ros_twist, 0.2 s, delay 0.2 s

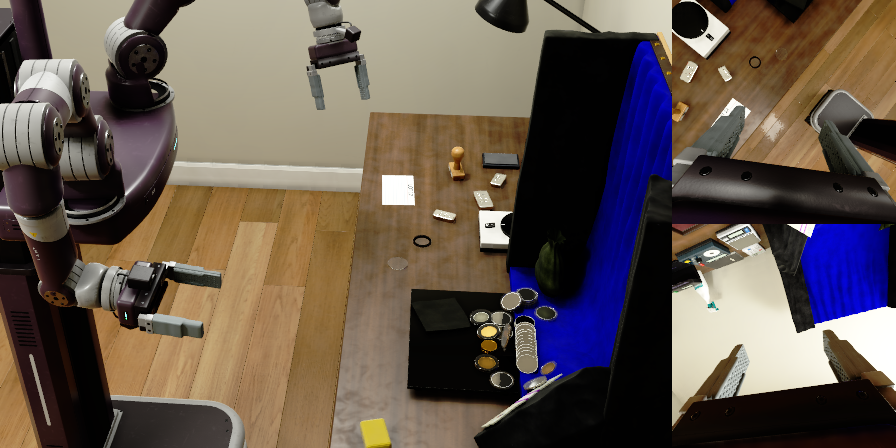R 308 -412 331, 99 -8 -8, 8 99 11, 94. L 458 313 298, 22 -37 -90, -87 -49 -1, 94. Camera 616 -1514 1285, -8 81 -58, 100 9 -1

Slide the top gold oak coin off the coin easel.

right_twist: {linear: {x: -0.001, y: 0.004, z: -0.083}, angular: {x: 0.00, y: 0.00, z: 0.00}}
right_gripper: {position: 0.094}
left_twist: {linear: {x: -0.001, y: -0.001, z: -0.083}, angular: {x: 0.00, y: 0.00, z: 0.00}}
left_gripper: {position: 0.094}
